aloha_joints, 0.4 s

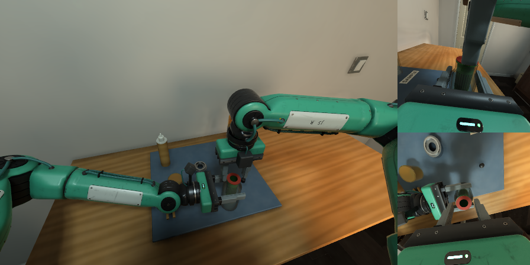R joints 98 47 -84 130 -78 96 -96, 417 -167 160, -1 -1 -100, 0 -100 1, 51. L joints 81 21 -109 115 99 17 153, 415 -183 101, 0 -100 -2, -100 0 -1, 57. Torso joints 615. Camera 141 -16 531, 79 -14 -60, -17 -99 0
[1.412, 0.372, -1.911, 2.013, 1.734, 0.301, 2.674, 0.52, 1.716, 0.818, -1.460, 2.264, -1.353, 1.680, -1.678, 0.47, 0.615]

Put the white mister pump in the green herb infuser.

[1.409, 0.370, -1.913, 2.009, 1.731, 0.300, 2.675, 0.44, 1.784, 0.703, -1.441, 2.072, -1.301, 1.731, -1.735, 0.47, 0.615]
